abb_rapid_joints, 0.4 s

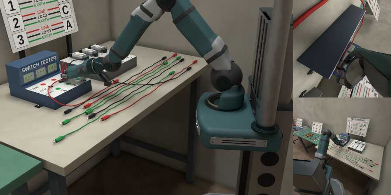R joints 15 33 112 -40 -78, 700 -197 72, 57 -76 -33, 80 60 0, 5, tips 15 32 107, 19 58 108, 7 46 63. Torso joints 476. Base. Camera 203 1272 667, 10 -90 -43, -99 -11 -1
MoveAbsJ [14.5,32.8,112.3,-39.9,-78.1], vmax, fine, tool0;
g_MoveTo 4.5;
Set_thumb [14.9,32.1,106.8];
Set_index [18.7,57.7,108.3];
Set_middle [6.6,45.6,62.8];
Set_torso [476.3];
Set_base [0.0,0.0,0.0];

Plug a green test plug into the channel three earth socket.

MoveAbsJ [12.7,28.0,116.9,-39.2,-76.1], vmax, fine, tool0;
g_MoveTo 20.3;
Set_thumb [16.0,22.2,106.2];
Set_index [16.7,71.0,107.3];
Set_middle [6.6,44.9,71.1];
